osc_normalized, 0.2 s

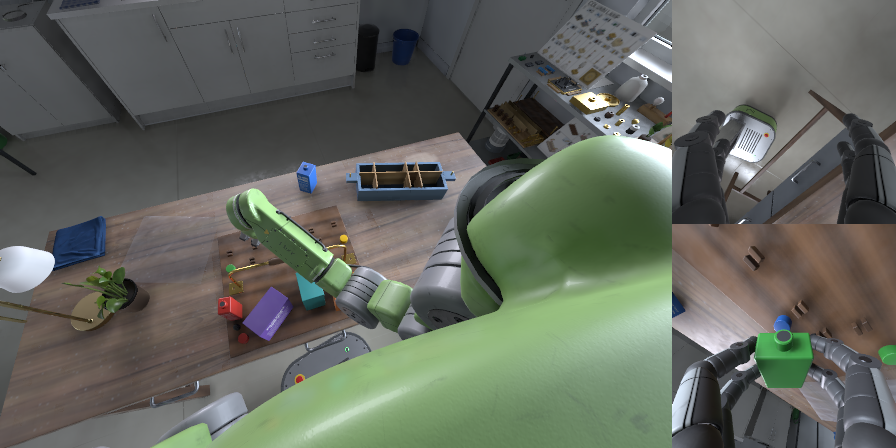R 546 -23 79, 41 -1 -91, -53 81 -24, 52, tips 19 -33 146, 18 34 146, -18 34 146, -18 -34 146. L 63 598 124, 0 0 -100, 89 45 0, 126, tips 18 74 147, 18 -74 147, -18 -74 147, -18 74 147. Base. Head -30 60. Camera 89 -31 772, 43 -25 -87, -50 -87 0

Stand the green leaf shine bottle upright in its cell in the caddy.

[0.035, -0.024, 0.041, -0.146, -0.011, 0.138, 0.42, 0.000, 0.000, 0.000, 0.000, 0.000, 0.000, 0.000, 0.000, 0.000, 0.000, 0.000, 0.000, 0.000, 0.000, 0.000, 0.000, 0.000, 0.000, -1.00, 0.000, 0.000, 0.000, 0.000, 0.000, 0.000, 0.000, 0.000, 0.000, 0.000, 0.000, 0.000, 0.000, 0.000, 0.000, 0.000, 0.000]
